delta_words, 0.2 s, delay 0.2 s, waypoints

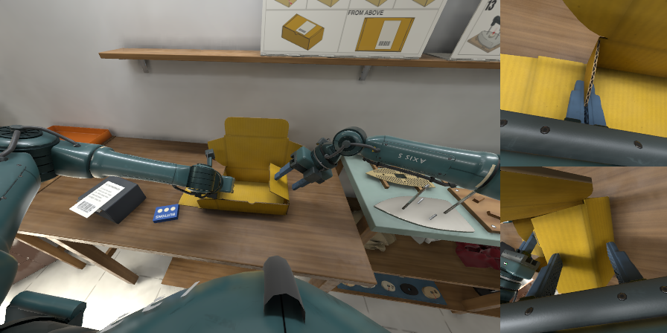R 116 385 359, -55 82 16, 82 57 -6, 64. L -97 456 403, 10 79 60, 99 0 -16, 2. Base. Head 8 42. Camera 474, 0 67 74, 100 0 0

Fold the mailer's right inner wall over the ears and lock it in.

R left 10 down 7 away 2 tipaway 0 open 1 L left 3 down 18 near 3 tipnear 2 close 2 B500500500
